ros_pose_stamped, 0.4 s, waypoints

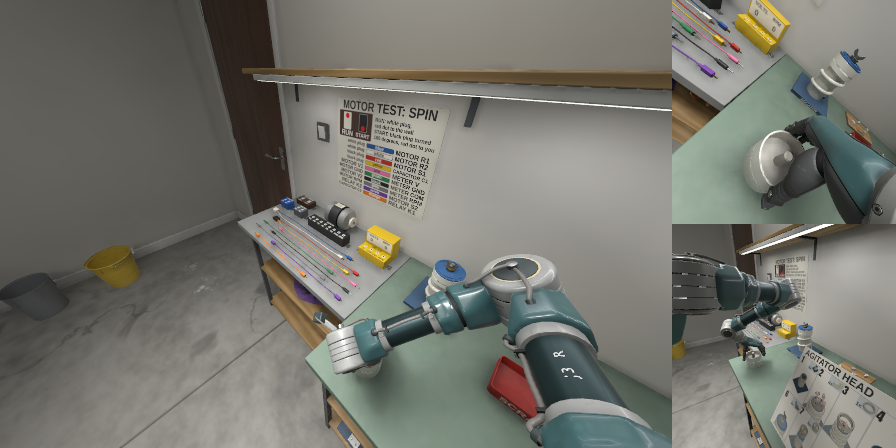R 446 -85 58, 0 0 -100, 72 -70 0, 96, tips 14 -7 124, 21 106 124, 4 103 126, -13 101 122, -28 102 104. Base. Head 0 35. Camera 142 -3 707, 82 0 -58, 0 -100 0
pose: {position: {x: 0.4459, y: -0.0855, z: 0.0582}, orientation: {x: 0.921, y: 0.389, z: 0.000, w: 0.002}}
gripper: {position: 0.0960}
thumb: {thumb_x: 0.0143, thumb_y: -0.0075, thumb_z: 0.1244}
index: {index_x: 0.0211, index_y: 0.1061, index_z: 0.1240}
middle: {middle_x: 0.0036, middle_y: 0.1034, middle_z: 0.1255}
ring: {ring_x: -0.0126, ring_y: 0.1015, ring_z: 0.1220}
little: {little_x: -0.0278, little_y: 0.1016, little_z: 0.1036}
base: {forward: 0.0000, left: 0.0000, turn_left: 0.000}
head: {pan: 0.001, tilt: 0.611}

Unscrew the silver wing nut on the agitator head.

pose: {position: {x: 0.4461, y: -0.0864, z: 0.0629}, orientation: {x: 0.921, y: 0.389, z: 0.000, w: 0.003}}
thumb: {thumb_x: 0.0150, thumb_y: -0.0117, thumb_z: 0.1232}
index: {index_x: 0.0211, index_y: 0.1052, index_z: 0.1240}
middle: {middle_x: 0.0037, middle_y: 0.1049, middle_z: 0.1254}
ring: {ring_x: -0.0126, ring_y: 0.1051, ring_z: 0.1218}
little: {little_x: -0.0277, little_y: 0.1031, little_z: 0.1032}
base: {forward: 0.0001, left: 0.0000, turn_left: 0.000}
